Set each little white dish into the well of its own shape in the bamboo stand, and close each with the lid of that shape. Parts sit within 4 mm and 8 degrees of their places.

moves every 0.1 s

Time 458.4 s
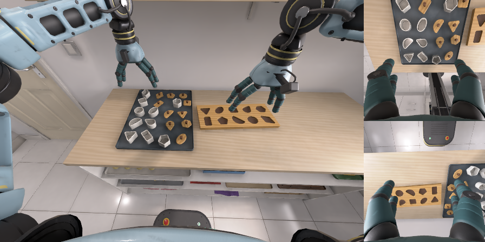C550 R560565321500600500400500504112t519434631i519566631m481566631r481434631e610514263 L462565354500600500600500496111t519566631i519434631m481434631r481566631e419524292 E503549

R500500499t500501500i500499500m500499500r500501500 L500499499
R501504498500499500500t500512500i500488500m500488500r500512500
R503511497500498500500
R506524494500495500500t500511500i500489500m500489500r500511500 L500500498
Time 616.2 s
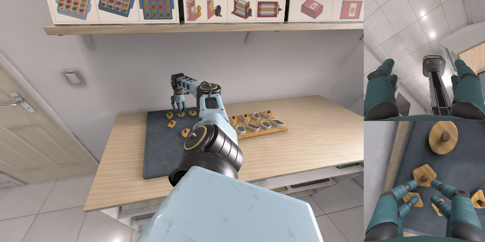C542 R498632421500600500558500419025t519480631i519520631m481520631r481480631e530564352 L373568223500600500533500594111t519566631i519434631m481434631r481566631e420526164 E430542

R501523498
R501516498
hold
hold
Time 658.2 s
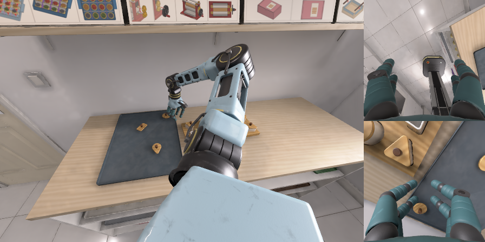C542 R492620392501600499427500432025t519479631i519521631m481521631r481480631e544534346 L373568224500600500533500594111t519566631i519434631m481434631r481566631e420527164 E430542

R430500501501504501500e476574523
R433501503501505501500e469602517
R434502504501507501500
R433505503501507501500
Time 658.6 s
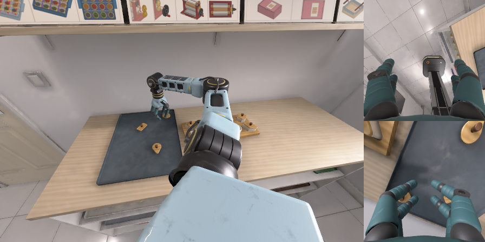C542 R469620394500600499423500436025t519479631i519521631m481521631r481480631e533563352 L373568224500600500533500594111t519566631i519434631m481434631r481566631e420526164 E430542

R429507500501506500500
R429510498501504500500
R435514498502503500500
R447517499502503500500
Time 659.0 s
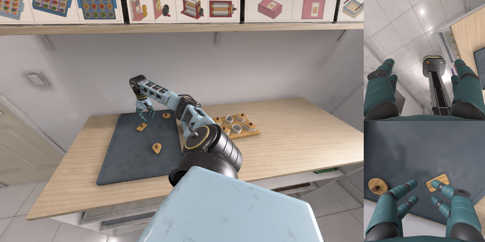C542 R447625394500600498419499442025t519479631i519521631m481521631r481480631e508577349 L373568223500600500533500594111t519566631i519434631m481434631r481566631e420526164 E430542

R463516500
R478512500
R490507500 L502499499
hold
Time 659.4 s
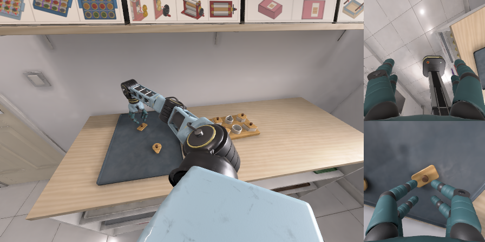C542 R437630394500600499418499443025t519479631i519521631m481521631r481480631e496577345 L373568224500600500533500594111t519566631i519434631m481434631r481566631e420526164 E430542

R499500499502500500500
hold
hold
R501503498500501500500
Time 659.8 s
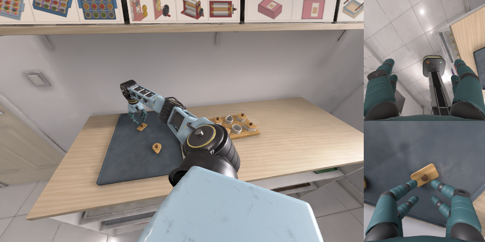C542 R436630394500600500418500443025t519479631i519521631m481521631r481480631e495577345 L373567224500600500533500594111t519566631i519434631m481434631r481566631e420526164 E430542

R501509497500502500500
R501514497
R501516498
R501514499
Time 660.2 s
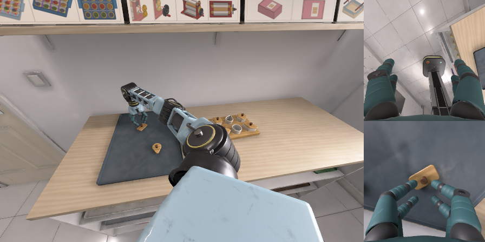C542 R436633394500600500417500444025t519479631i519521631m481521631r481480631e495578345 L373567224500600500533500594111t519566631i519434631m481434631r481566631e420526164 E430542

R502511499
R502506498
hold
hold
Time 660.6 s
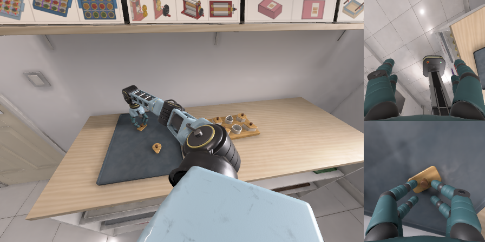C542 R436637394500600500417500445025t519479631i519521631m481521631r481480631e495579344 L373567224500600500533500594111t519566631i519434631m481434631r481566631e420526164 E430542

hold
Rt500505500i500494500m500495500r500505500
Rt500510500i500490500r500510500
Rt500507500i500495500m500495500
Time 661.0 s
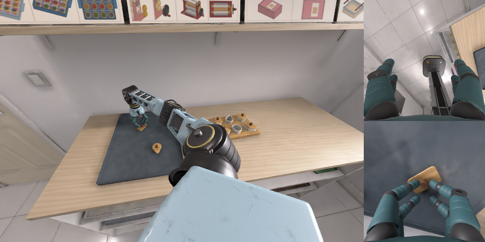C542 R436637394500600500417500445013t519486631i519515631m481517631r481485631e495579344 L373567224500600500533500594111t519566631i519434631m481434631r481566631e420526164 E430542

Rt500504500i500495500m500495500r500504500
Rt500499500i500500499m500495500r500503500
Rt500502499i500496498m500497499r500502499
Rt500507498i500490496m500493497r500508497
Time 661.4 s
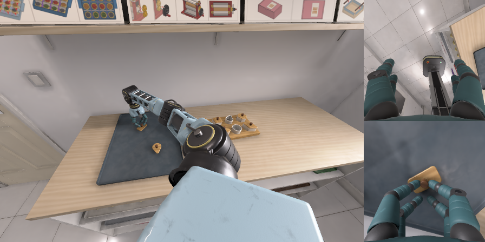C542 R436637394500600500417500445013t519486631i519515631m481512631r481489630e495579344 L373567224500600500533500594111t519566631i519434631m481434631r481566631e420526164 E430542

Rt500511496i500484494m500488494r500513494
R501498498t500511495i500483493m500487494r500513494
R501491498i500483493
R501482498
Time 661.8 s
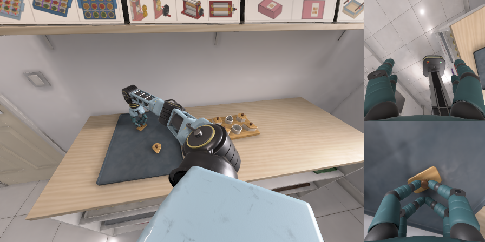C542 R436636394500600500417500445010t519488630i519514631m481507628r481495628e495579344 L373567224500600500533500594111t519566631i519434631m481434631r481566631e420526164 E430542

R501468499t500510496
R502458498
R508458496500498500500
R516464493500496500500
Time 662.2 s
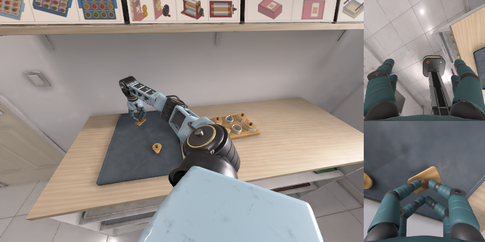C542 R437623394500600500417500444010t519488630i519514631m481507628r481495628e497576346 L373568224500600500533500594111t519566631i519434631m481434631r481566631e420526164 E430542

R532474488500492500500
R548482484499489500500
R560490480499486500500
R564495479499485500500
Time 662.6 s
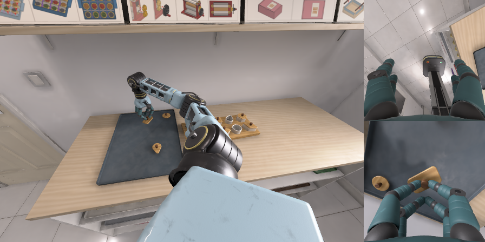C542 R452618389499600501425500434010t519488630i519514631m481507628r481495628e516575351 L373567224500600500533500594111t519566631i519434631m481434631r481566631e420526164 E430542

R563497478499485499500
R557497477499484499500
R555497476499484499500e540394489
R558497475498484499500
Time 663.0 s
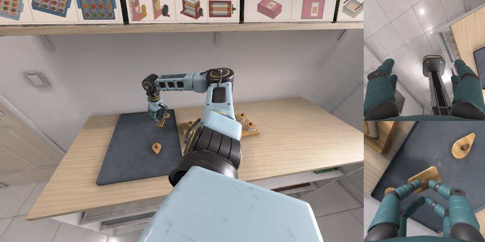C542 R471618382500600502439502421010t519488630i519514631m481507628r481495628e538550351 L373567224500600500533500594111t519566631i519434631m481434631r481566631e420527164 E430542

R564498476498486499500
R568498477498486500500
R568499478498485500500
R568499478498484500500
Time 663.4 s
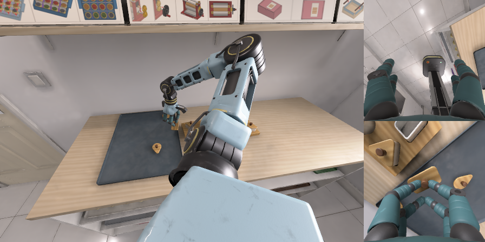C542 R493618375500600501454501411010t519488630i519514631m481507628r481495628e548526340 L373568224500600500533500594111t519566631i519434631m481434631r481566631e420526164 E430542

R563500479499485499500e532479466
R557501480499486499500e530486468
R545502483499489500500
R533503487499492500500
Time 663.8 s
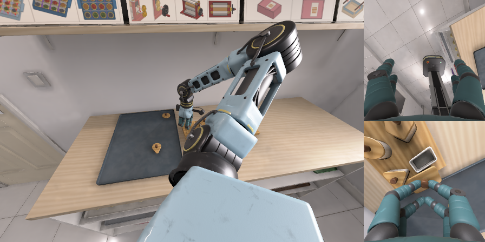C542 R511618369499600500468500405010t519488630i519514631m481507628r481495628e558519329 L373567224500600500533500594111t519566631i519434631m481434631r481566631e419527165 E430542

R520503492
R510502496500498499500
R504500498
hold
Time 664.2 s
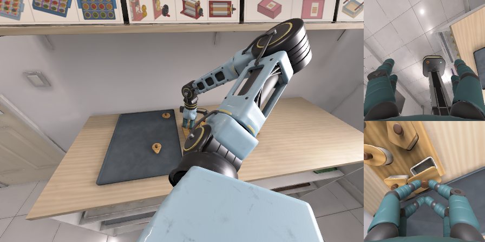C542 R514619368500600500471500404010t519488630i519514631m481507628r481495628e560518326 L373567224500600500533500594111t519566631i519434631m481434631r481566631e420526165 E430542

hold
R502500499
R507503498500499500500
R511507496500498500500
R513512496500497500500
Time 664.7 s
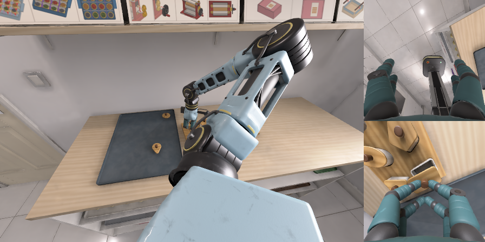C542 R516620368500600500472500404010t519488630i519514631m481507628r481495628e561518326 L373567224500600500533500594111t519566631i519434631m481434631r481566631e420526165 E430542

R511515496
R507515497
R503513498
R502510498
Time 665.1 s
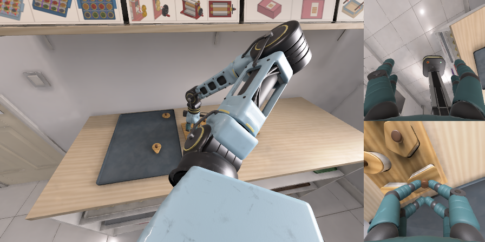C542 R518625367500600500474500404010t519488630i519514631m481507628r481495628e560519327 L373567224500600500533500594111t519566631i519434631m481434631r481566631e419526165 E430542

R501508499
R501506499
R501505499
hold
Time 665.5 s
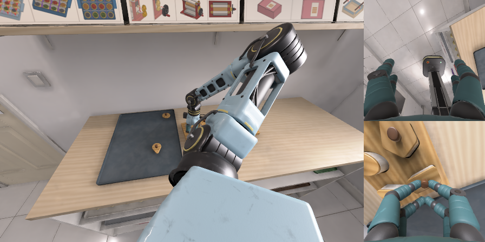C542 R519628367500600500474500404010t519488630i519514631m481507628r481495628e559520329 L373567224500600500533500594111t519566631i519434631m481434631r481566631e420526165 E430542

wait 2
Rt500505498i500491497m500496498r500504498
Rt500501500i500501500m500499500r500499500
Rt500498500i500502500m500502500r500498500
Rt500496500i500504500m500504500r500496500
Rt500493500i500506500m500508501r500491501
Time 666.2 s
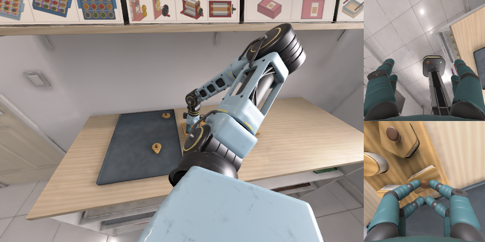C542 R519628367500600500474500404016t519484630i519517631m481510629r481492628e559520329 L373567224500600500533500594111t519566631i519434631m481434631r481566631e420526165 E430542

Rt500493500i500506500m500509502r500489502
Rt500496500i500503500m500508502r500490502
Rm500506501
R500496499m500504501r500496501
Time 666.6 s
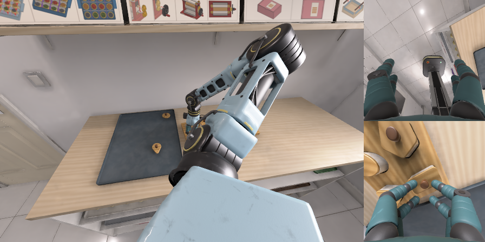C542 R519628367500600500474500404026t519479630i519521631m481518630r481482630e559520329 L373567224500600500533500594111t519566631i519434631m481434631r481566631e420526165 E430542

R500489499t500500501
R496483497
R490479495500501500500
R476481492500503500500m500501500
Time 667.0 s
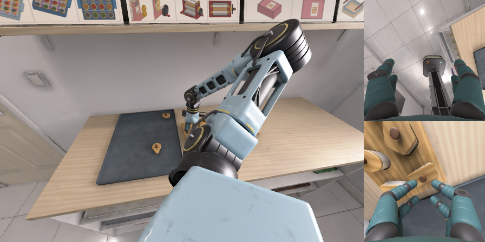C542 R516623366500600500473500404026t519479631i519521631m481520631r481480631e560519327 L373567224500600500533500594111t519566631i519434631m481434631r481566631e419526165 E430542

R461485488500505500500e491501510
R448491485500507500500
R442495484500508500500
R440499482500508501500
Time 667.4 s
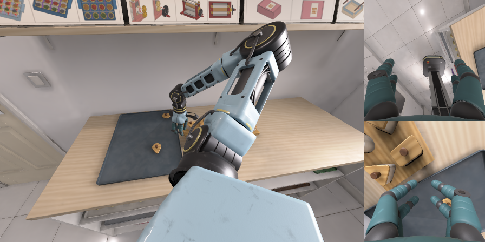C542 R499620362501600500465501406026t519479631i519521631m481521631r481480631e555520332 L373568224500600500533500594111t519566631i519434631m481434631r481566631e420527165 E430542

R439501482500508501500
R439504481500508501500r500499500
R440508482500508501500
R445513484500508502500
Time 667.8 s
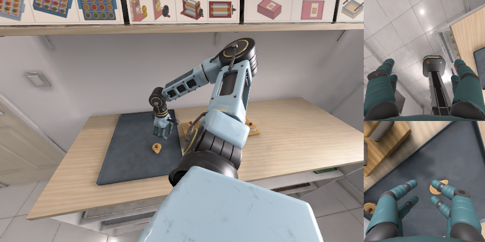C542 R479622356501600500457501410026t519479631i519521631m481521631r481480631e546528343 L373568224500600500533500594111t519566631i519434631m481434631r481566631e420527164 E430542

R452519486500507502500
R464521489500505502500
R478519492500503501500
R489513495
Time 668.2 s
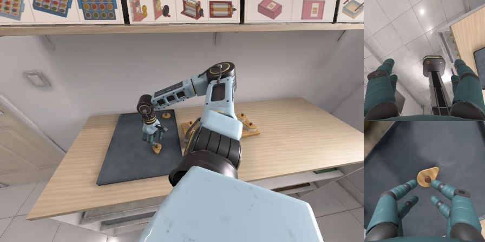C542 R467629353501600500452500412026t519479631i519521631m481521631r481479631e539545350 L373568224500600500533500594111t519566631i519434631m481434631r481566631e420526164 E430542

R496507497
hold
hold
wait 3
R501499500
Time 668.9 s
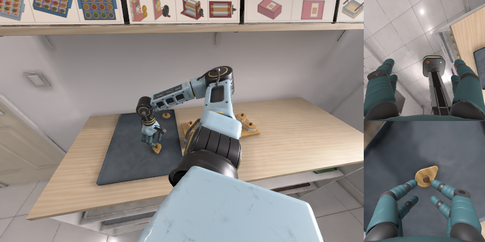C542 R466630352500600500452500412026t519479631i519521631m481521631r481479631e538548351 L373568224500600500533500594111t519566631i519434631m481434631r481566631e420527164 E430542

hold
hold
hold
R499504498500501500500
R498510496500502500500
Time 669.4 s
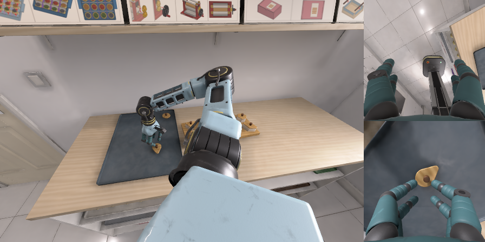C542 R466630353500600500451500413026t519479631i519521631m481521631r481479631e538549351 L373568224500600500533500594111t519566631i519434631m481434631r481566631e420527164 E430542

R499515496
R500517497
R501515498500501500500
R501511499
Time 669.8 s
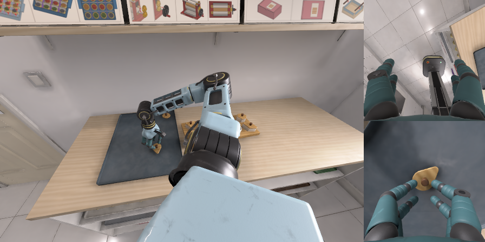C542 R466636352500600500450500413026t519479631i519521631m481521631r481479631e537554351 L373568224500600500533500594111t519566631i519434631m481434631r481566631e420527164 E430542

R501506499
hold
hold
hold
Rt500506499i500494500m500494500r500505500
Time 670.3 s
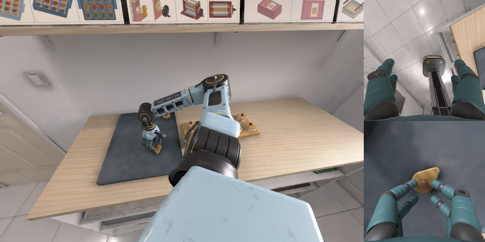C542 R466638352500600500450500414026t519479631i519521631m481521631r481479631e537555352 L373568224500600500533500594111t519566631i519434631m481434631r481566631e420527164 E430542

Ri500490500m500490500r500510500
Rt500506500i500493500m500495500
Rt500504500i500495500m500495500r500504500
Rt499500500i500499500m500499500
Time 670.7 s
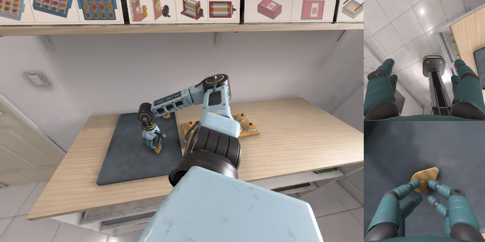C542 R466638352500600500450500414013t519485631i519514631m481514631r481488631e537555352 L373568224500600500533500594111t519566631i519434631m481434631r481566631e420527164 E430542

Rt500503498i500493497m500493498r500505498
Rt500507497i500486494m500488495r500511495
Rt500510496i500483492m500485493r500514493
R501498499i500485494r500511495
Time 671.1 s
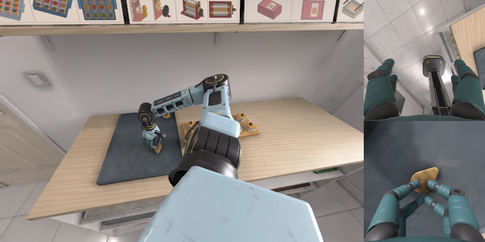C542 R466638352500600500450500414010t519486630i519512630m481506628r481494628e537555352 L373568224500600500533500594111t519566631i519434631m481434631r481566631e420527164 E430542

R501490499t500510496i500485494
R501480499
R501466498
R502456499500499500500
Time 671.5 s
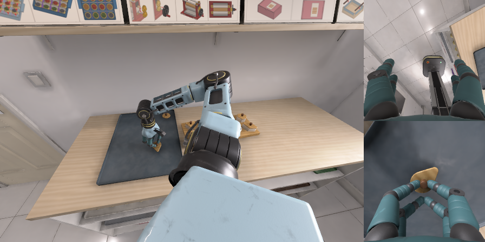C542 R466632352500600500450500414010t519486630i519512631m481506628r481494628e538551351 L373568224500600500533500594111t519566631i519434631m481434631r481566631e420527164 E430542

R511457502500494500500
R523464506500487500500e515453485
R541475513500477500500e524447476
R555484518500469500500
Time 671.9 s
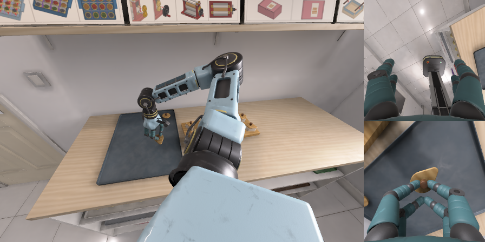C542 R472620354500600500461500408010t519486630i519512631m481506628r481494628e543535347 L373568224500600500533500594111t519566631i519434631m481434631r481566631e420526164 E430542

R565491521500464500500
R569496522500462500500
R569498522500461499500
R569499523500461499500
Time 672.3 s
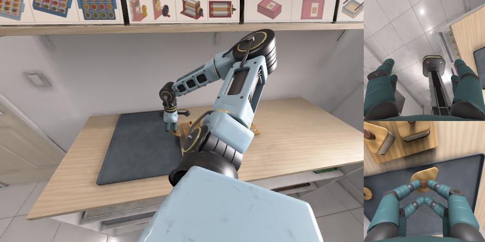C542 R494618362499600500504500400010t519486630i519512631m481506628r481494628e554522335 L373568224500600500533500594111t519566631i519434631m481434631r481566631e420527165 E430542

R569499523500461499500
R569499523500461499500
R569499522501461499500
R569499522501461499500
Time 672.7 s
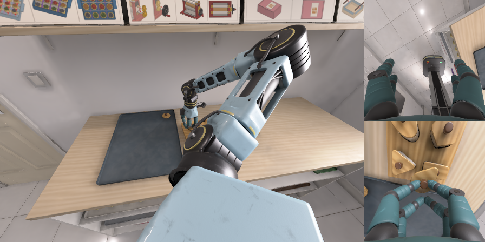C542 R517618370499600500548500412010t519486630i519512631m481506628r481494628e563521325 L373568224500600500533500594111t519566631i519434631m481434631r481566631e420527165 E430542

R570499522501460499500e525512480
R570499522501460499500
R569500522500460499500
R569500522501461499500
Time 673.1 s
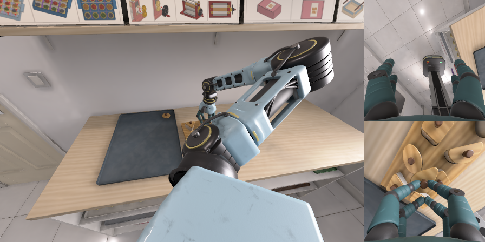C542 R540618378499600500582501443010t519486630i519512631m481506628r481494628e572526319 L373568224500600500533500594111t519566631i519434631m481434631r481566631e419527165 E430542

R569499523501461499500
R569499523501461498500
R569499523501460498500
R568499522501461498500
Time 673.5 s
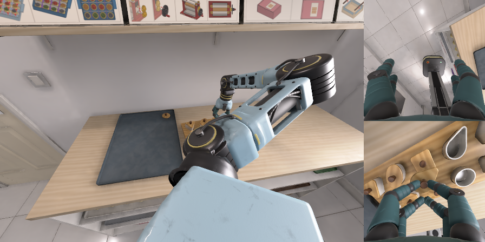C542 R563618386499600500599501485010t519486630i519512631m481506628r481494628e576533317 L373568224500600500533500594111t519566631i519434631m481434631r481566631e419527165 E430542

R565500521501463499500
R559500519501467499500
R545502515501474499500
R530502510501482498500
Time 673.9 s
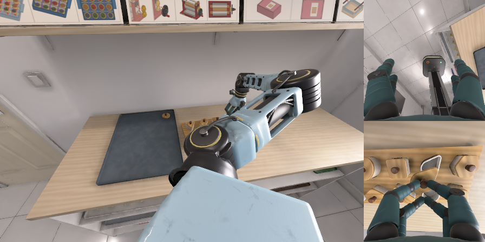C542 R583619393499600500597501524010t519486630i519512631m481506628r481494628e577541320 L373568224500600500533500594111t519566631i519434631m481434631r481566631e419527165 E430542

R516501505501490498500
hold
hold
hold
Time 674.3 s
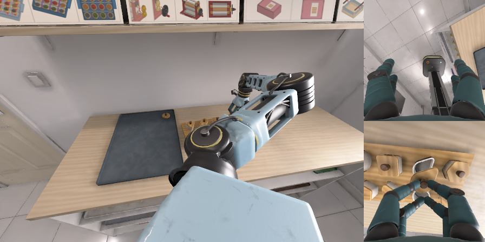C542 R587619395500600500595500532010t519486630i519512631m481506628r481494628e576542322 L373568224500600500533500594111t519566631i519434631m481434631r481566631e419527165 E430542

hold
R498504505
R496508510
R495513512500501500500
